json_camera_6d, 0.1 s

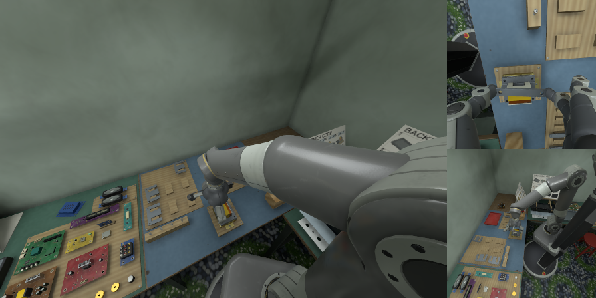R -31 243 638, -1 71 70, -32 -67 67, 89, tips 0 -58 176, 30 102 174, 0 55 178, -30 95 176. Base. Camera 735, 0 -73 -68
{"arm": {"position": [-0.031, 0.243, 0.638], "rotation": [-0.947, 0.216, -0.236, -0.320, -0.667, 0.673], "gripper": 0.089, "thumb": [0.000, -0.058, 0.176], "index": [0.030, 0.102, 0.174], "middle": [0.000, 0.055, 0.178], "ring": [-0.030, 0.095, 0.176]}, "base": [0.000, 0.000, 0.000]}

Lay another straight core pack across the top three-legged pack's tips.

{"arm": {"position": [-0.037, 0.276, 0.659], "rotation": [-0.907, 0.285, -0.311, -0.422, -0.636, 0.647], "gripper": 0.074, "thumb": [0.000, -0.028, 0.172], "index": [0.030, 0.108, 0.170], "middle": [0.000, 0.010, 0.168], "ring": [-0.030, 0.095, 0.176]}, "base": [0.000, 0.000, 0.000]}
